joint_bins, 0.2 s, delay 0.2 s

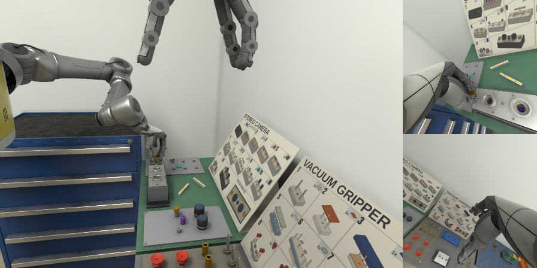R joints 81 84 -40 98 -93 92 -146, 569 -336 498, 0 0 -100, 100 0 0, 104, tips 9 -10 133, 25 112 135, 7 113 135, -11 113 131. L joints 67 60 -93 137 38 -100 137, 526 227 104, 0 0 -100, -76 -65 0, 8, tips 16 -38 134, 27 -62 136, 7 -61 135, -12 -47 60. Torso joints 792. Base. Camera 516 -672 509, 19 93 -32, 98 -19 4

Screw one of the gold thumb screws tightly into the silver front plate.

128 128 128 128 128 128 128 255 128 128 128 128 128 128 128 128 128 128 128 128 127 128 128 127 128 130 127 0 128 128 128 128 128 128 128 128 128 128 128 128 128 128 128 128
